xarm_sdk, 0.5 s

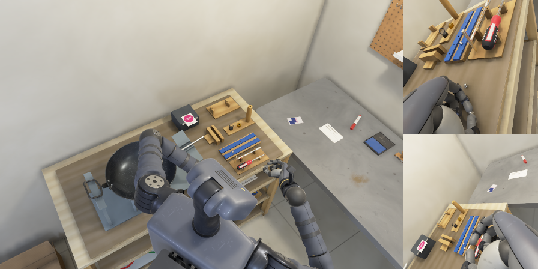R 515 -2 301, 6 92 -39, 97 -15 -19, 1, tips 18 36 106, 19 59 107, 6 44 74, -10 40 66, -21 39 60. L 484 210 8, 0 0 -100, -95 -32 0, 0, tips 18 -36 106, 19 -55 107, 7 -43 68, -10 -40 61, -21 -40 55. Base. Camera -289 -192 1478, 52 33 -78, 56 -83 2
right.set_servo_cartesian([515.1, -1.8, 301.1, -153.6, -64.2, 57.0])
right.set_gripper_position(6)
right.move_thumb(17.6, 35.5, 106.5)
right.move_index(18.7, 58.8, 107.4)
right.move_middle(6.2, 43.6, 74.1)
right.move_ring(-9.8, 39.9, 66.2)
right.move_little(-21.3, 39.2, 59.9)
left.set_servo_cartesian([483.9, 209.6, 7.7, -179.8, -0.3, -71.2])
left.set_gripper_position(0)
left.move_thumb(17.9, -35.8, 106.1)
left.move_index(18.8, -55.0, 107.4)
left.move_middle(6.6, -43.4, 68.1)
left.move_ring(-9.7, -40.4, 60.7)
left.move_little(-21.3, -40.0, 54.9)
base.move(0.0, 0.0, 0.0)

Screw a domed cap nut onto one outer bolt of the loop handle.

right.set_servo_cartesian([515.1, -1.6, 301.1, -153.6, -64.2, 57.1])
right.set_gripper_position(8)
right.move_thumb(17.0, 35.5, 106.4)
right.move_index(18.7, 59.0, 107.5)
right.move_middle(6.1, 43.5, 73.5)
right.move_little(-21.1, 39.2, 60.0)
left.set_servo_cartesian([483.5, 209.8, 12.9, -179.8, -0.3, -71.2])
left.set_gripper_position(1)
left.move_thumb(18.3, -38.0, 105.3)
left.move_index(19.6, -52.5, 106.8)
left.move_middle(6.6, -43.3, 67.9)
left.move_ring(-9.7, -41.0, 60.2)
left.move_little(-21.0, -40.4, 54.5)
